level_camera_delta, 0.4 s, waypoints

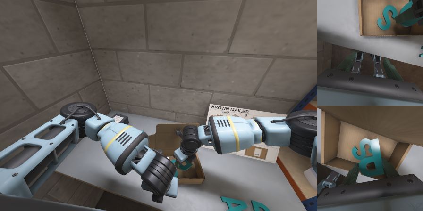R 124 550 274, -2 100 4, 84 0 54, 64. L 8 507 143, 3 99 12, 98 -1 -21, 78. Base. Camera 659, 0 58 81, 100 0 0

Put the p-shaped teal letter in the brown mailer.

R459498505500490501494 L500500500500500499500 B499500500
